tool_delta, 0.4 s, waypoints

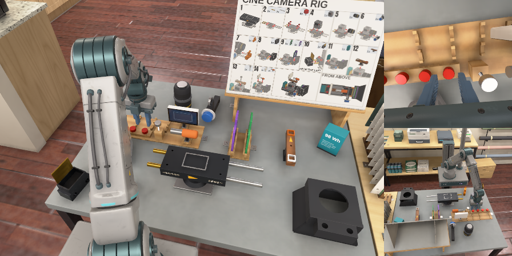R -202 723 761, 0 100 1, 96 0 -26, 34. Base. Camera 795, -2 71 71, 100 2 0

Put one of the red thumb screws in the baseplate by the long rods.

R495502506500499497500 B500500500
